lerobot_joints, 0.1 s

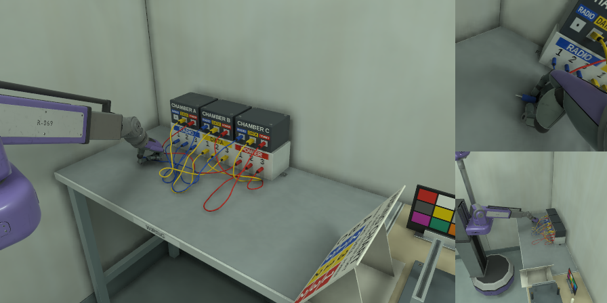R joints -30 65 145 -9 -29 37, 643 352 756, -5 24 -97, 100 7 -4, 4, tips 17 31 104, 18 64 104, 7 36 86, -8 32 78, -18 32 70. Torso joints 714. Base. Camera 7 -732 1423, 62 64 -46, 71 -70 -2
{"j1.pos": -29.7, "j2.pos": 65.3, "j3.pos": 145.0, "j4.pos": -9.2, "j5.pos": -28.7, "j6.pos": 37.3, "grip.pos": 5, "thumb_x.pos": 17.3, "thumb_y.pos": 30.8, "thumb_z.pos": 103.8, "index_x.pos": 18.1, "index_y.pos": 64.4, "index_z.pos": 104.0, "middle_x.pos": 6.6, "middle_y.pos": 36.1, "middle_z.pos": 86.3, "ring_x.pos": -8.3, "ring_y.pos": 31.6, "ring_z.pos": 78.3, "little_x.pos": -18.4, "little_y.pos": 32.4, "little_z.pos": 70.2, "t1.pos": 713.6, "forward.pos": 0.0, "left.pos": 0.0, "turn_left.pos": 0.0}

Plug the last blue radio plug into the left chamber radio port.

{"j1.pos": -29.7, "j2.pos": 64.7, "j3.pos": 147.3, "j4.pos": -9.4, "j5.pos": -28.3, "j6.pos": 37.7, "grip.pos": 0, "thumb_x.pos": 17.3, "thumb_y.pos": 35.5, "thumb_z.pos": 103.8, "index_x.pos": 18.0, "index_y.pos": 60.9, "index_z.pos": 104.4, "middle_x.pos": 6.6, "middle_y.pos": 36.2, "middle_z.pos": 86.6, "ring_x.pos": -8.3, "ring_y.pos": 31.5, "ring_z.pos": 78.2, "little_x.pos": -18.1, "little_y.pos": 32.3, "little_z.pos": 70.1, "t1.pos": 713.5, "forward.pos": 0.0, "left.pos": 0.0, "turn_left.pos": 0.0}
